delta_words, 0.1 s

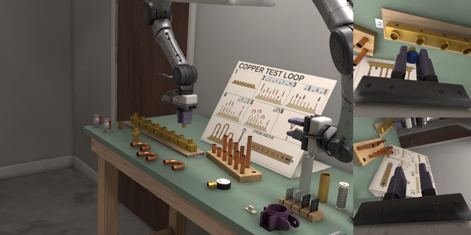R 354 353 1257, -57 1 82, 0 -100 1, 27. L 51 466 1689, 4 100 -5, -57 6 82, 20. Base. Camera 586, 1 26 97, 100 -5 0

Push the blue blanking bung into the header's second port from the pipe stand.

R right 0 L left 7 down 17 away 11 tipaway 3 tipleft 2 close 20 B500500500
